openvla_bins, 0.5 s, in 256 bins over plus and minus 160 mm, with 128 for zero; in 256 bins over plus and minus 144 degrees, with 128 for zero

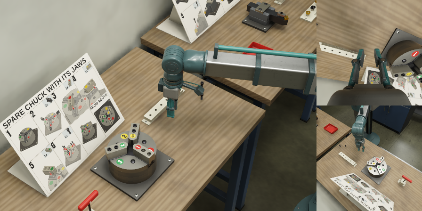R 49 14 1732, 0 70 71, -27 69 -67, 28. Base. Camera 1390, -1 -70 -72

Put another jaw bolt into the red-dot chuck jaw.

186 77 203 128 136 136 74 128 128 128
